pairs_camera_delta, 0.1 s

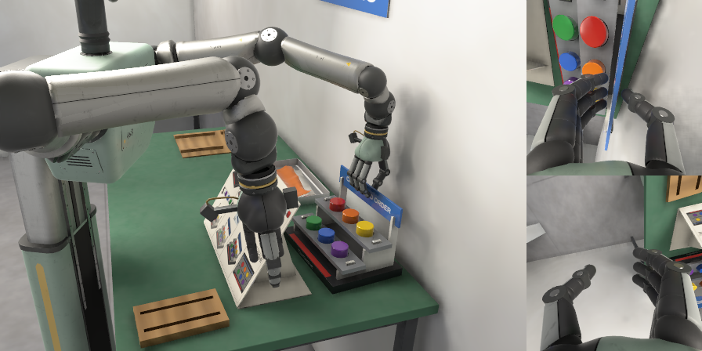R 11 147 827, 12 89 45, -17 -42 89, 55, tips 0 -37 145, 23 35 147, 0 36 147, -23 35 146. L 286 32 1344, -4 92 40, 90 -15 41, 20, tips 0 20 145, 23 -18 146, 0 -18 147, -23 -18 147. Base. Camera 1617, 1 -90 -43

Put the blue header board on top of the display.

R: position x=+0 y=+0 z=+0 grip=+1 thumb thumb_x=+0 thumb_y=-1 thumb_z=+0 index index_x=+0 index_y=+0 index_z=+0 middle middle_x=+0 middle_y=-1 middle_z=+0 ring ring_x=+0 ring_y=+0 ring_z=+0 | L: position x=+0 y=-3 z=-1 grip=+1 thumb thumb_x=+0 thumb_y=+0 thumb_z=+0 index index_x=+0 index_y=+0 index_z=+0 middle middle_x=+0 middle_y=+0 middle_z=+0 ring ring_x=+0 ring_y=+0 ring_z=+0 | base forward=+0 left=+0 turn_left=+0.0
